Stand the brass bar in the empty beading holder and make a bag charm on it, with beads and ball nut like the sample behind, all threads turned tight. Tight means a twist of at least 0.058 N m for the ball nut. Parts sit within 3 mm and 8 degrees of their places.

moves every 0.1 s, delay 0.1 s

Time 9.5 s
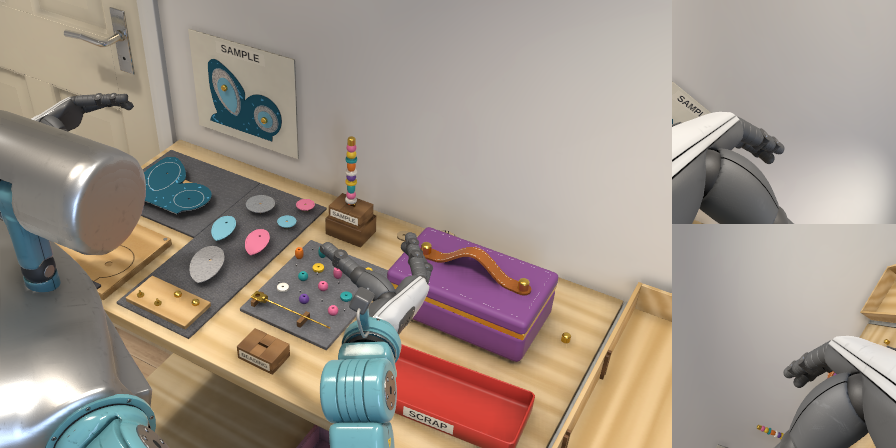C537 R509666457462487592588525540096t515488623i521606624m504606625e500721355 L406674546587490452456526414096t515512623i521394624m504394625e373749517

hold
R499496500 L499497500e483498493
R499489499e498492502 L499490499e460491483
R498483499e495487503 L498483499e450482479
R499483499e494486503 L499483499e456478481
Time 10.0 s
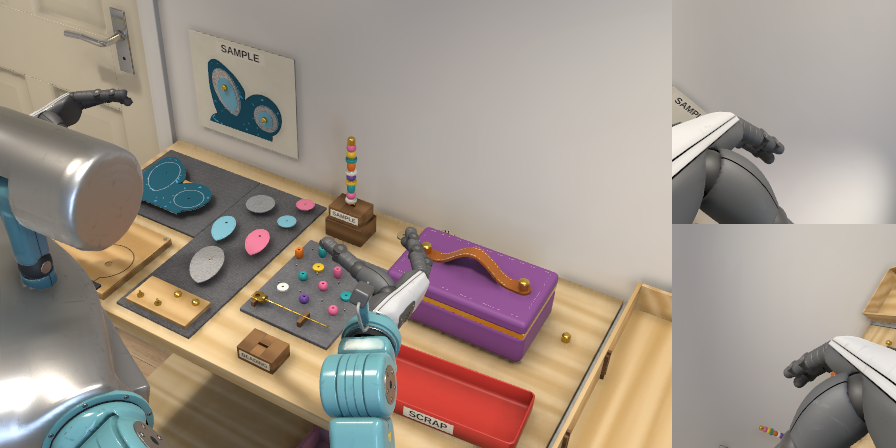C537 R509662456462487591588524540096t515488623i521606624m504606625e500720356 L405671546587490452455526414096t515512623i521394624m504394625e365747514

R502490501e496491503 L501490501e465482485
R503498502e498498502 Le477491491
Re500501501
L501500500
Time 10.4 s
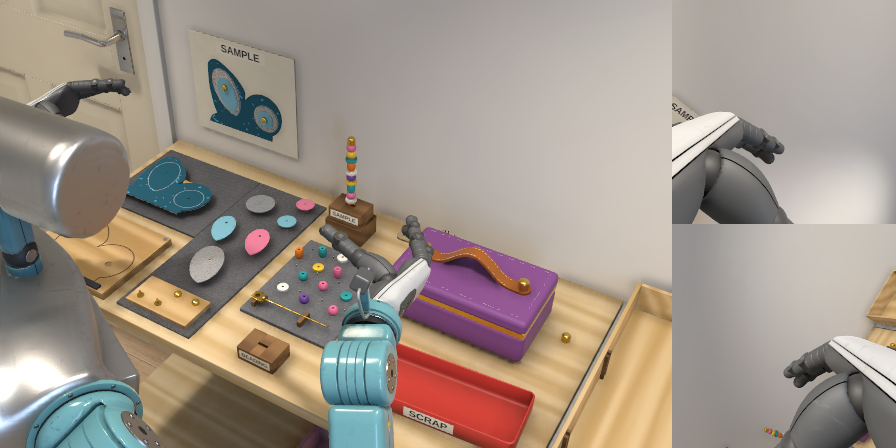C537 R509659457462487591588525540096t515488623i521606624m504606625e498716357 L405668546587490452456526414096t515512623i521394624m504394625e349740508

hold
hold
B500498503
B502491513
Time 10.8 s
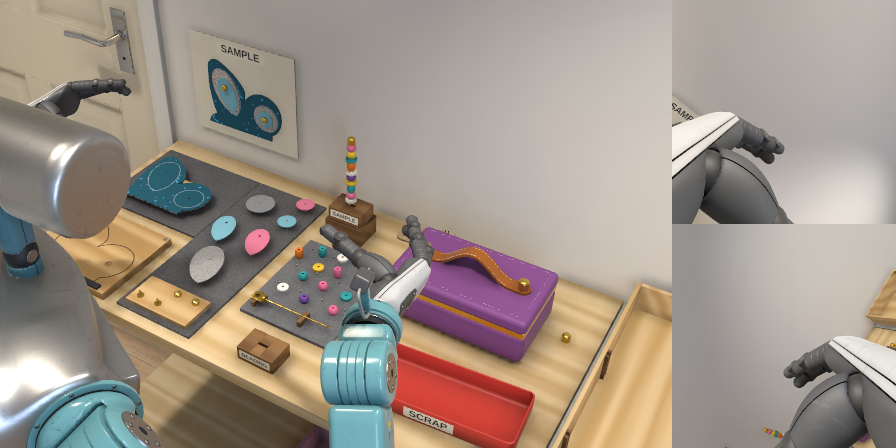C537 R509659457462487591588525540096t515488623i521606624m504606625e499716357 L406668546587490452456526414096t515512623i521394624m504394625e349740507

R500500499 B504482528
B506472543
B509464555
B511459564
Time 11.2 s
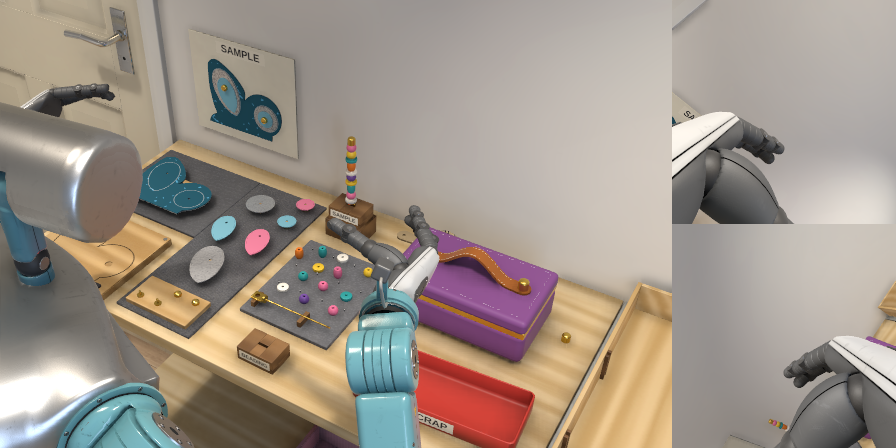C537 R511659462453487587584525549096t515488623i521606624m504606625e509716361 L399668541591490461465526410096t515512623i521394624m504394625e348740499

B511456568
B511455568
B511458565
B510463559
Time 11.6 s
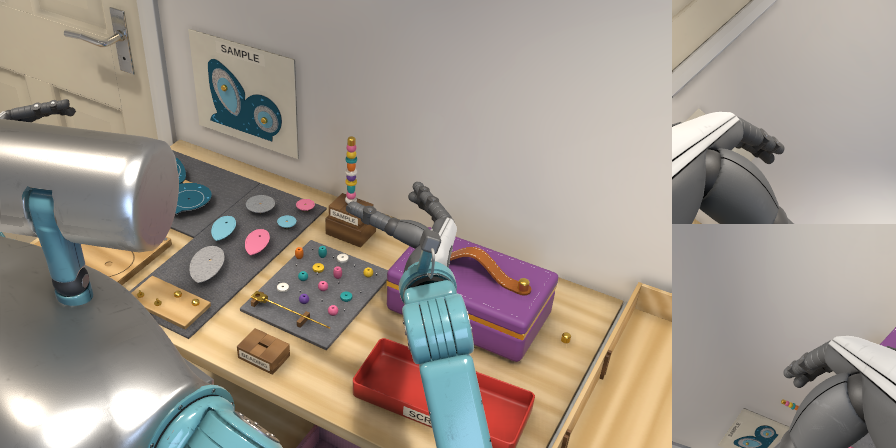C537 R516659473436487575572525565096t515488623i521606624m504606625e533716373 L390668527598490481484526405096t515512623i521394624m504394625e348740475

B507469549
B505477536
B503487520
hold
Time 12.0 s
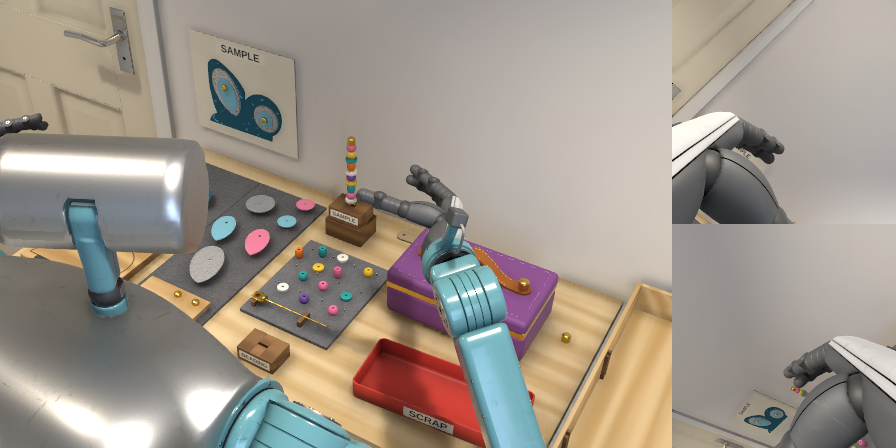C537 R517659481426487566562525575096t515488623i521606624m504606625e550716386 L385668517599490494497526404096t515512623i521394624m504394625e350740458

hold
hold
hold
hold
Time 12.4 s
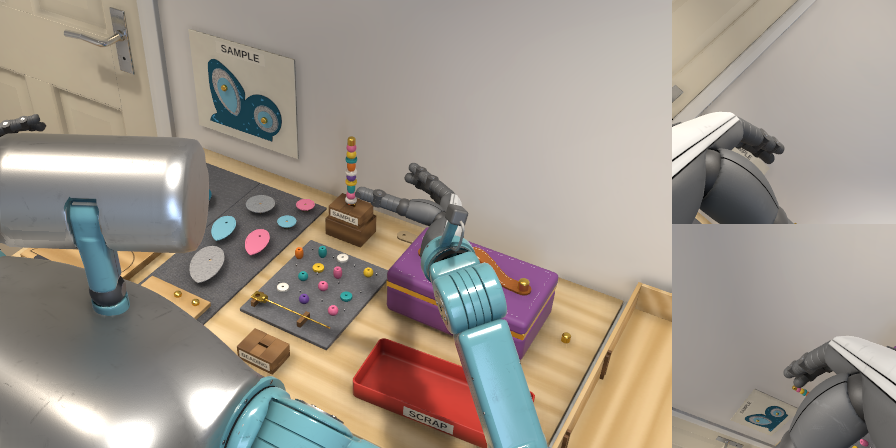C537 R517659481426487566562525575096t515488623i521606624m504606625e551716387 L384668517599490495497526404096t515512623i521394624m504394625e351740457

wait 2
Ri499500500m500496500
Ri497500500m500476497
Ri496500500m501449480
Ri495500500m502444456
Rm502464456
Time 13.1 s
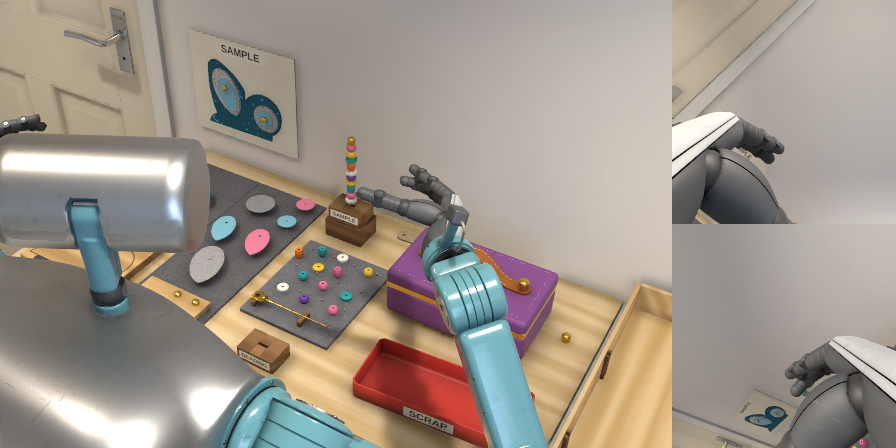C537 R517659481426487566562525575090t515488623i519606624m504581621e551716387 L384668517599490495497526404096t515512623i521394624m504394625e351740457

Rm501486472
hold
Rm500499494
hold
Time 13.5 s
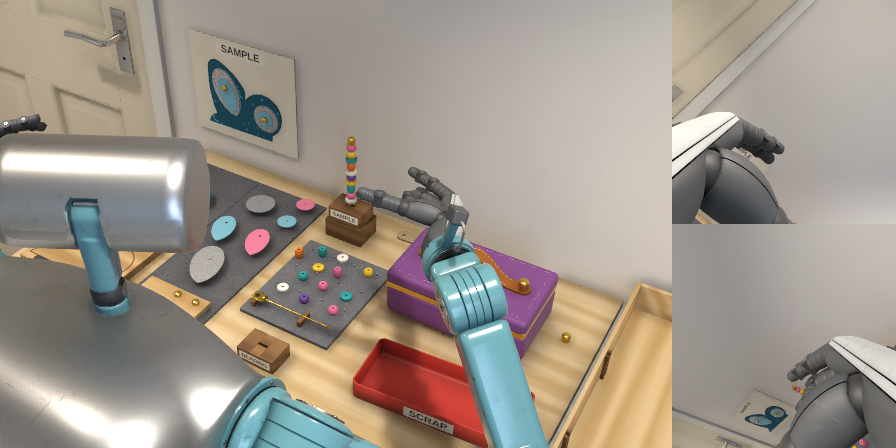C537 R517659481426487566562525575072t515488623i515605624m506544579e551716387 L385668517599490495497526404096t515512623i521394624m504394625e351740457

hold
R497507503499499498500t500503501i500492502m500500499
R492514507498499495500t500508502i500486502
R488522512497498492500t500511501i500484501
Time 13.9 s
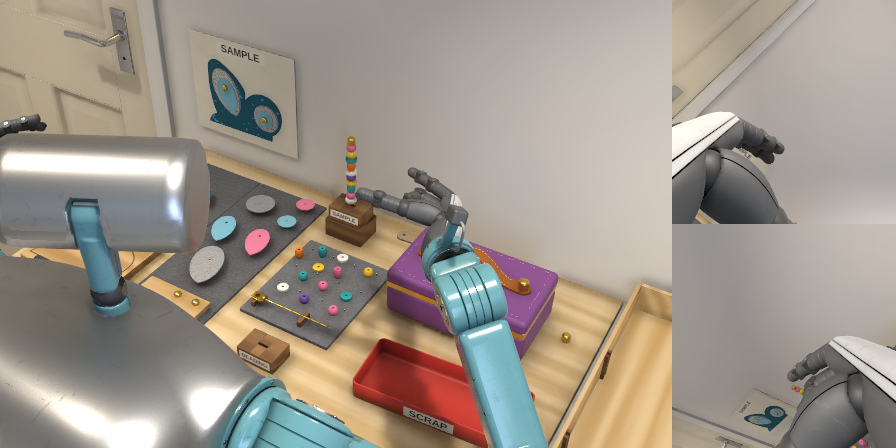C537 R516660482425488565562524575071t515488623i515604624m506544574e551716387 L385668517599490495497526404096t515512623i521394624m504394625e351740457

R485528515496497490500t500511501i500488500
R482534518495497489500t500510500i500490500
R481536519495497488500t500510500i500488500
R480537519495497487500t500510500i500488500
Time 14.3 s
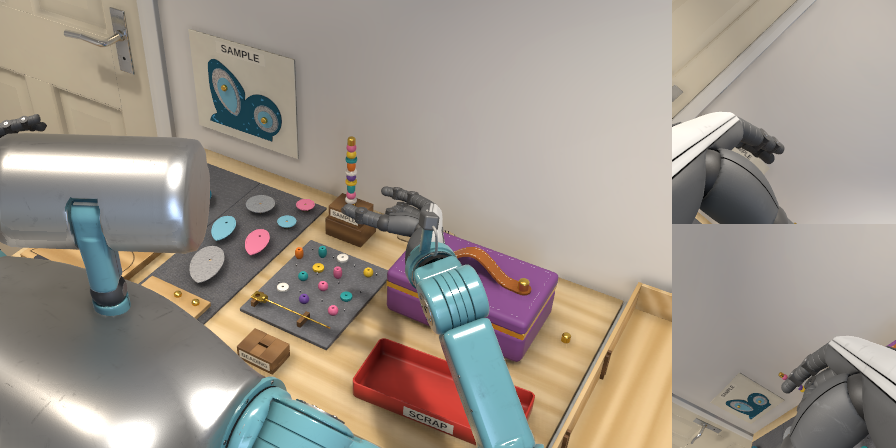C537 R510672488422502563562520576049t515501625i515586625m506544574e549718390 L385668517599490495497526404096t515512623i521394624m504394625e351740457

R479538519495497487500t500510500i500489500
R479538520495497487500t500509500i500489500
R479538520495496487500t500509500i500495500
R480538520494496487500t500509500i500494500
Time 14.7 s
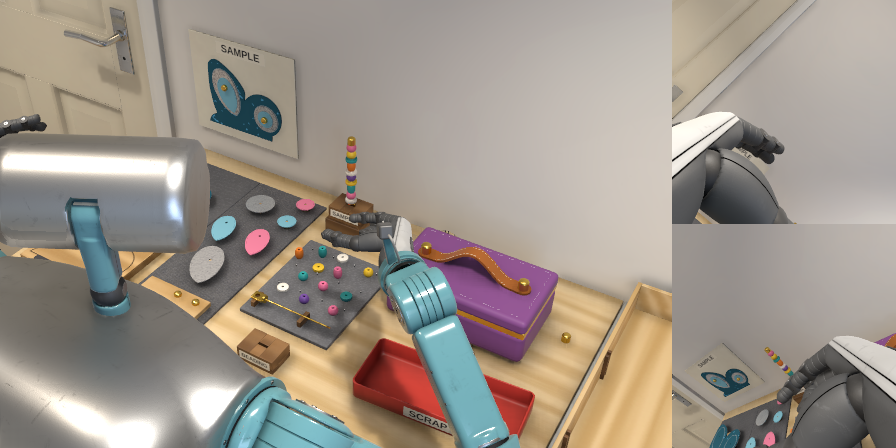C537 R501689496422521558562514578030t515513625i515572626m506544574e546721396 L385668517599490495497526404096t515512623i521394624m504394625e351740457

R479538520494497487500t500510500
R479538520495497487500t500503499i500495499
R479538520495497487500t501516496i502483495m500500498
R479538520495497487500t500504500i499500500m500500501
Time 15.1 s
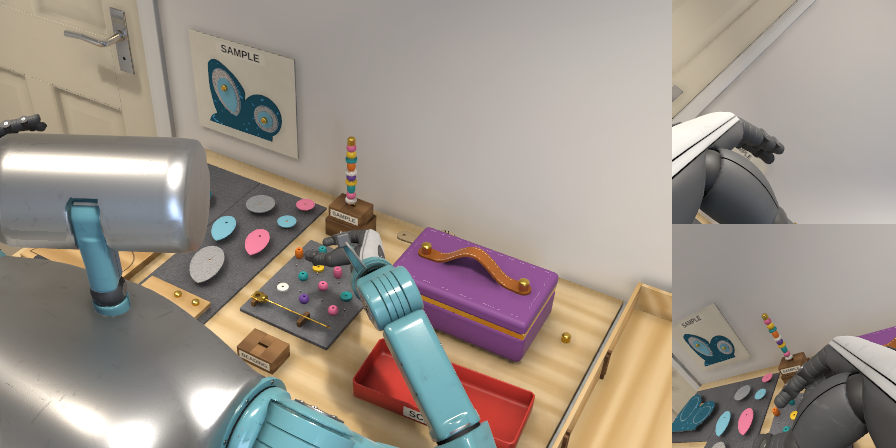C537 R492706504425541552559508580017t515523625i516567626m506544574e541724404 L385668517599490495497526404096t515512623i521394624m504394625e351740457

R479538520495497487500t501510498i501493498m500500499
R479537519495497487500t499496501i498509502m500500501e487501521
R480535518495497488500t499497501i499506501
R482531516496497489500
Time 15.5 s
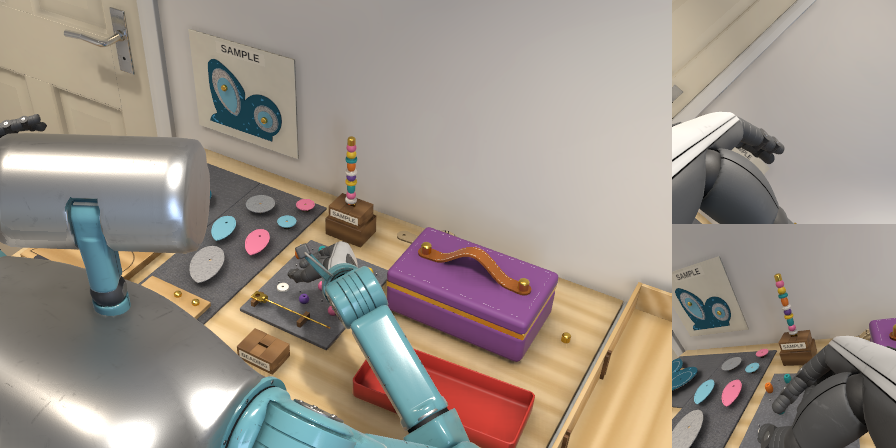C537 R483723513432558544557503582006t516531623i516560624m506544574e535726413 L385668517599490495497526404096t515512623i521394624m504394625e351740457

R485527514496497490500
R489520510497498493500
R493513507498499496500
R496507503
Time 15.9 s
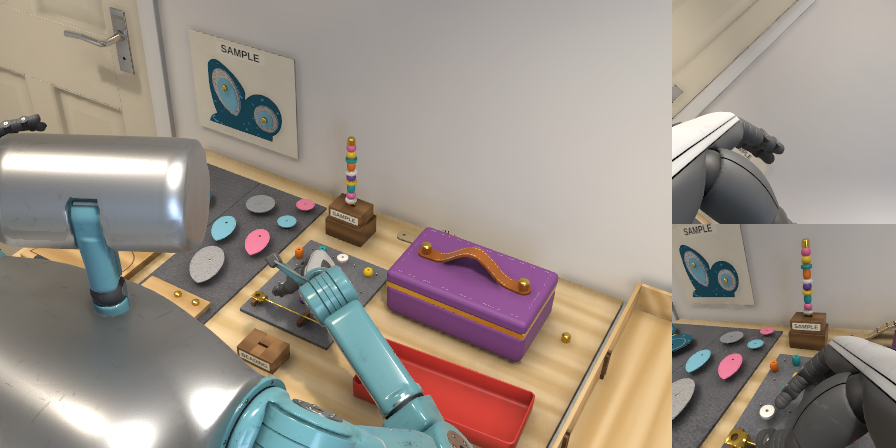C537 R477735518439570538553500585014t515526625i515566625m506544574e529727419 L384668517599490495497526404096t515512623i521394624m504394625e351740457

R499502501500500499500
hold
hold
hold
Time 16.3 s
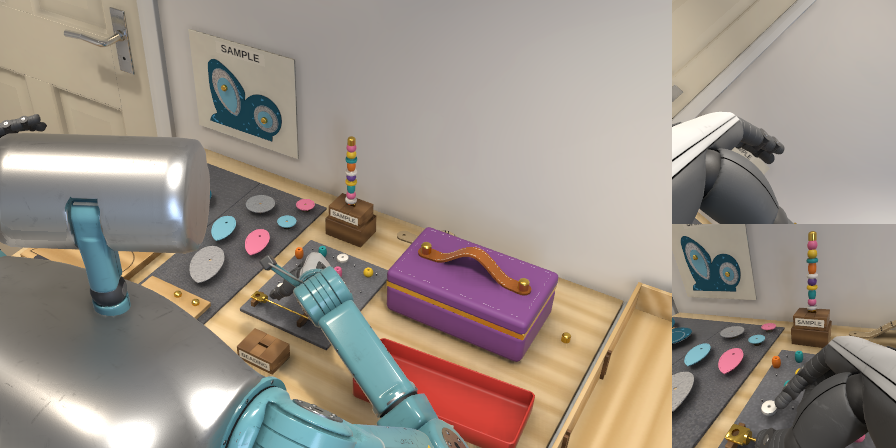C537 R476737519440571537553500585014t515526625i515566625m506544574e528727420 L385668517599490495497526404096t515512623i521394624m504394625e351740457

R495504503
R489509505
R485513507500501501500
R485513507
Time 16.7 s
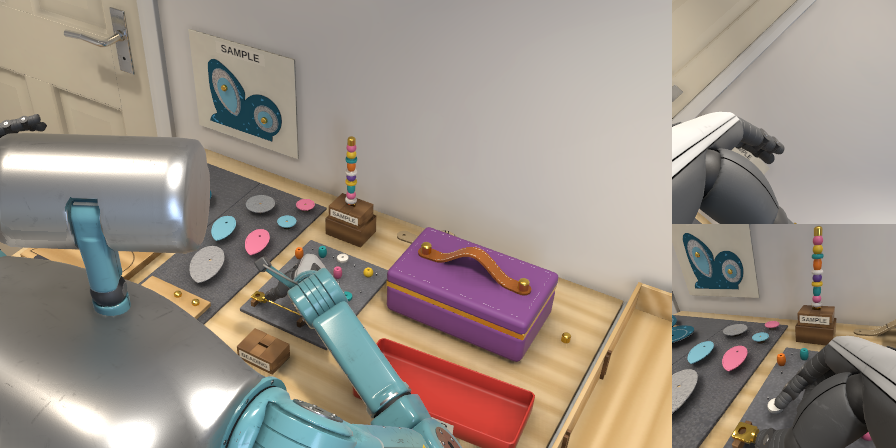C537 R473740521440571537553500585014t515526625i515566625m506544574e526728421 L384668517599490495497526404096t515512623i521394624m504394625e351740457

R488512506
R491511505
R494510504
R495509503
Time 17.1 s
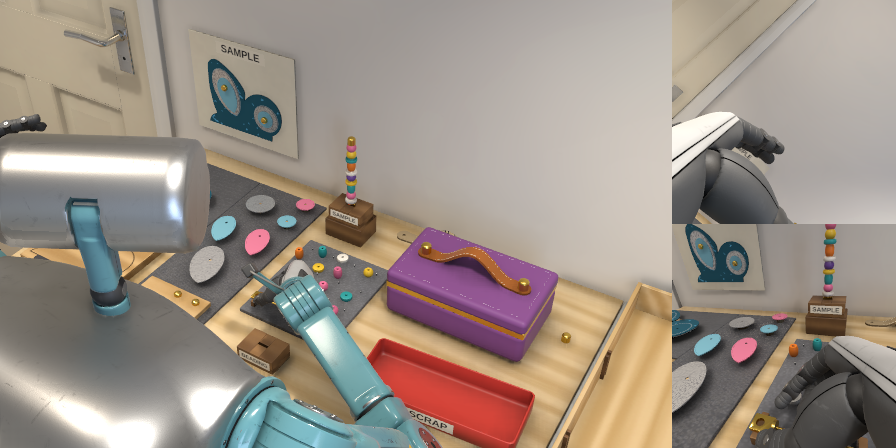C537 R468745523440570538554500584014t515526625i515566625m506544574e521730423 L385668517599490495497526404096t515512623i521394624m504394625e351740457

R497507501
R499506501
hold
R500501500
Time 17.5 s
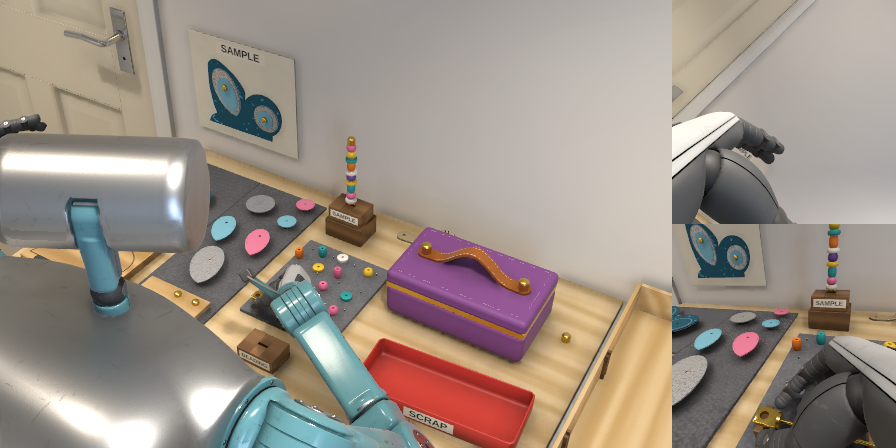C537 R467748524440571538554500584014t515526625i515566625m506544574e519731423 L385668517599490495497526404096t515512623i521394624m504394625e351740457

hold
R500500500
hold
hold
hold
R500501500
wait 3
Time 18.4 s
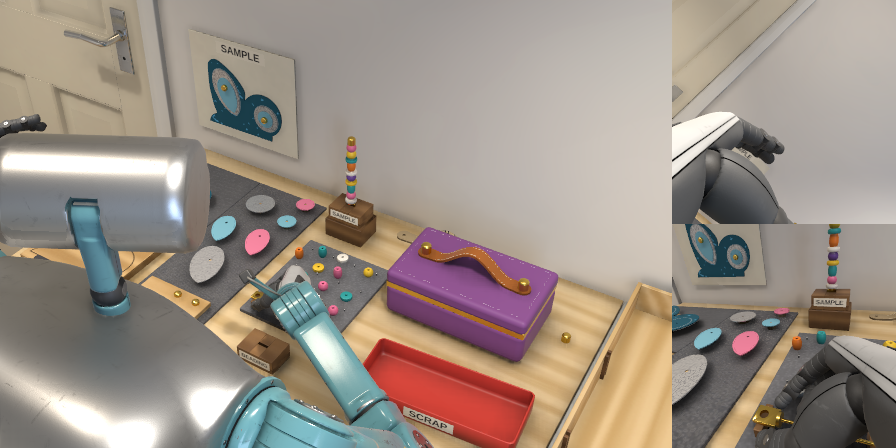C537 R467748524440570538554500584014t515526625i515566625m506544574e519731423 L384668517599490495497526404096t515512623i521394624m504394625e351740457

Rt500507500i500496500
hold
Ri500495500
Rt500505500i500495500
Rt500501500i500499500
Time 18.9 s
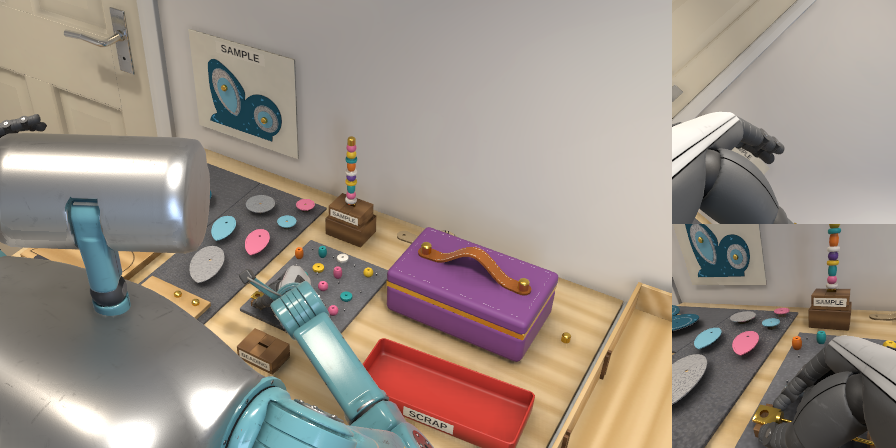C537 R467748524440570538554500584006t515532625i515563626m506544574e519731423 L384668517599490495497526404096t515512623i521394624m504394625e351740457

Rt501507498i501494498m500500499
Rt501512496i502489496m500500497
Rt501515495i502486495
R500499500m500500497
R500498500t501514495i502486495m500500497e503497502
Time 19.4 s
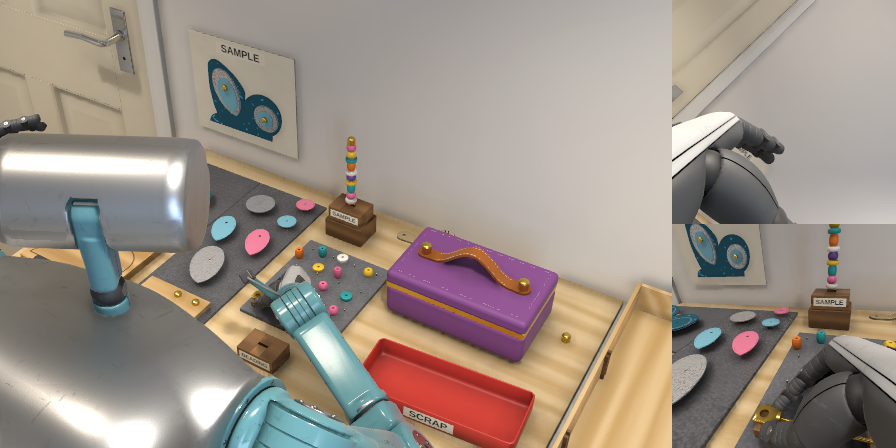C537 R467748524440570538554500584004t515534624i515562625m506544572e519731423 L385668517599490495497526404096t515512623i521394624m504394625e351740457

R499496500m500500497
R500494500m500500497
R500493500
R500492500m500500497
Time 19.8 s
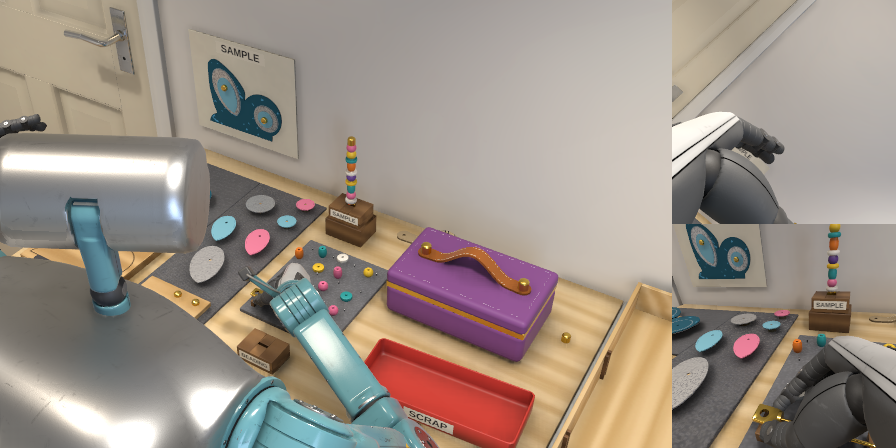C537 R467746524440570538554500584004t515534624i515561625m506544568e520730423 L384668517599490495497526404096t515512623i521394624m504394625e351740457

R500494500
hold
Rm500500497
hold
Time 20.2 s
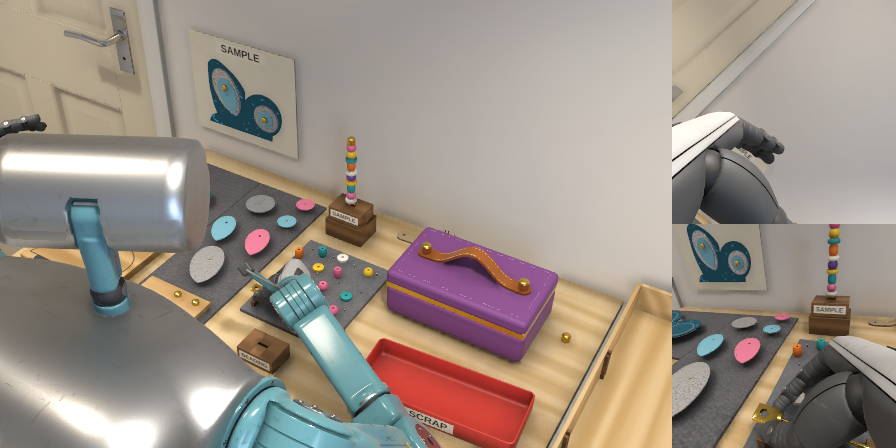C537 R467744524440570538554500584004t515534624i515561625m506544566e520730424 L384668517599490495497526404096t515512623i521394624m504394625e351740457

hold
R500493500501496496500t502519493i503482493m500501499
R500486500502491492500t502520493i503480493
R500483500502489490500
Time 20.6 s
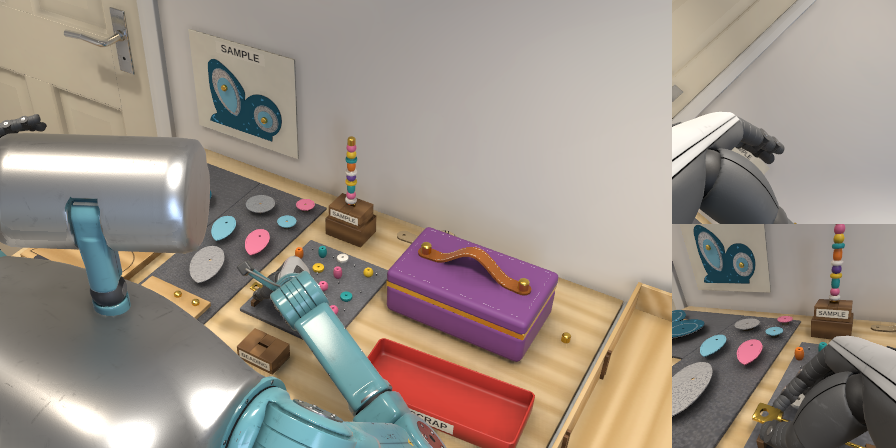C537 R467742524441572536550497586004t515534624i515561625m506545563e521729425 L384668517599490495497526404096t515512623i521394624m504394625e351740457

R499485498502488489500
R499488496503486488500
R500492494503486488500
R500494492503486488500
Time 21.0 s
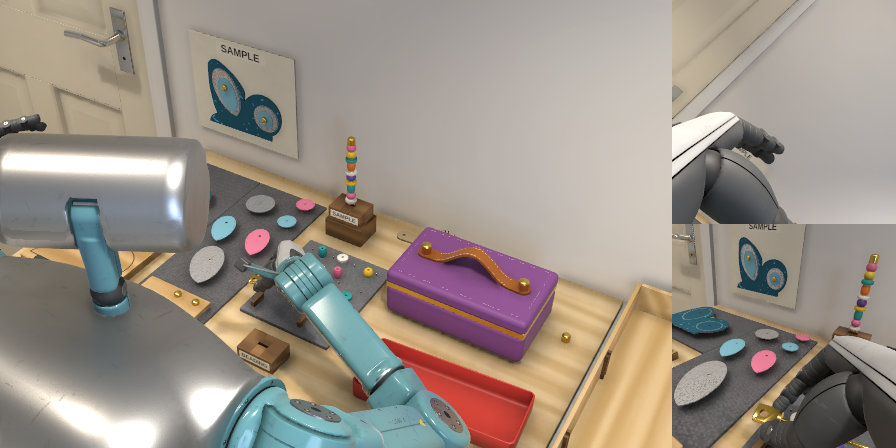C537 R467737523448580529532487594004t515534624i515561625m506545563e526722428 L384668517599490495497526404096t515512623i521394624m504394625e351740457

R499494492503486488500
R499495492502486488500e513483505
R499496492502487488500e512482505
R499497491503487488500
